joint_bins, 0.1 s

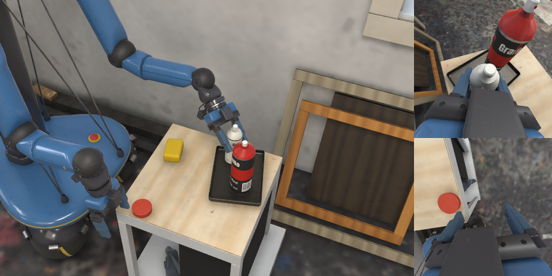R joints 16 4 111 3 -104 -15, 479 -314 551, 21 0 -98, 0 -100 0, 94. L joints -9 20 82 21 -54 -26, 701 52 589, 68 -40 -62, -51 -86 1, 51. Torso joints 363. Camera 1005 -953 1709, -26 64 -72, 92 38 1

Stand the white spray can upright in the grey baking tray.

128 128 128 128 128 128 255 128 128 125 129 131 127 113 128
